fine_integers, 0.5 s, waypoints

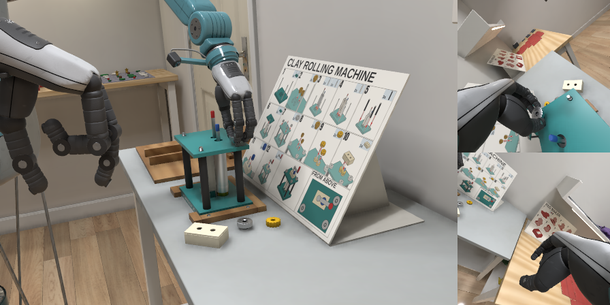R 448 -303 262, 0 0 -100, 97 26 0, 24, tips 15 19 125, 15 74 125, 6 43 74. L 494 218 153, 0 0 -100, -64 77 0, 20, tips 16 -29 124, 24 -64 125, 6 -64 125. Base. Camera 668 -664 393, -20 93 -29, 98 19 -8
44808,-30280,26219,-19159,-24878,-65,2449,1485,1940,12467,1544,7439,12532,610,4338,7408,49364,21790,15305,-10666,29522,4,1999,1621,-2920,12385,2365,-6436,12529,644,-6403,12491,0,0,0

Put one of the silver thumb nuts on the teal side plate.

44806,-30250,26259,-19164,-24882,-59,2477,1500,1914,12468,1541,7444,12529,648,4403,7415,49410,21882,15212,262,31429,-6,500,1795,-4560,11885,2201,-5467,12235,634,-5623,12198,2,18,2
